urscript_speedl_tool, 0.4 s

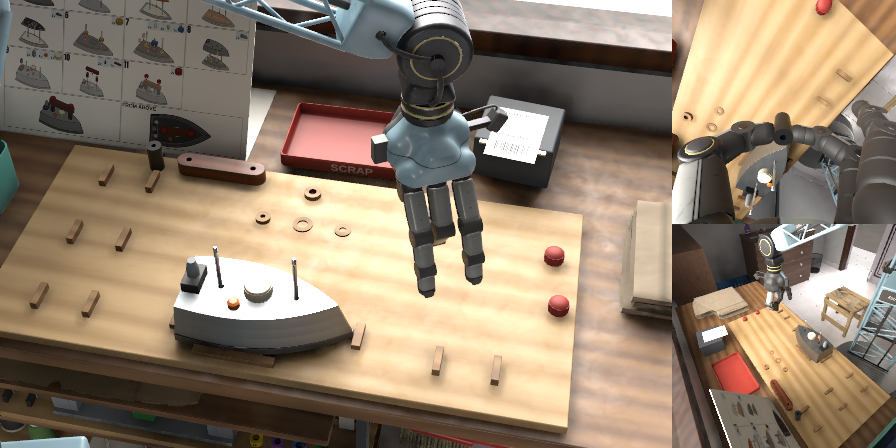R 93 914 916, 1 100 -1, 30 -1 -95, 15, tips 0 -22 157, 30 94 176, 0 17 160, -30 95 176. Base. Camera 1088, -1 71 71, 100 2 0

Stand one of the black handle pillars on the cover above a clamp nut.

speedl(in_tool([-0.255, -0.016, -0.065, 0.01, 0.01, -0.02]), a=5)
rq_move(253)
set_thumb([0.000, 0.000, 0.000])
set_index([0.000, 0.000, 0.000])
set_middle([0.000, 0.000, 0.000])
set_ring([0.000, 0.000, 0.000])
set_base([0.000, 0.000, 0.000])
